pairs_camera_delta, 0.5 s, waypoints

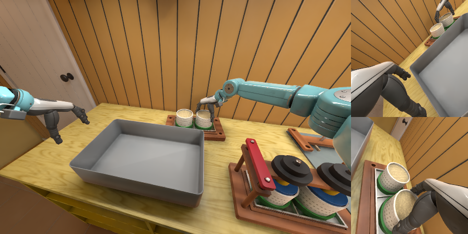R 161 -8 649, 0 80 60, -61 -48 63, 89, tips 15 -5 124, 22 101 126, 4 97 126. L -355 43 407, 0 81 59, -23 57 -79, 86, tips 15 4 124, 21 -96 127, 5 -98 125. Base. Head -8 36. Camera 477, 0 -81 -59

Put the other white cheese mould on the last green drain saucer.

R: position x=+0 y=-11 z=-9 grip=+7 thumb thumb_x=+0 thumb_y=-7 thumb_z=-2 index index_x=+0 index_y=+4 index_z=-1 middle middle_x=+0 middle_y=+8 middle_z=+0 | L: position x=+0 y=+0 z=+0 rotation rx=+0.0 ry=+0.2 rz=+0.2 grip=-1 thumb thumb_x=+0 thumb_y=+0 thumb_z=+0 index index_x=+0 index_y=-3 index_z=-1 middle middle_x=+0 middle_y=+0 middle_z=+0 | base forward=+0 left=+0 turn_left=+0.0
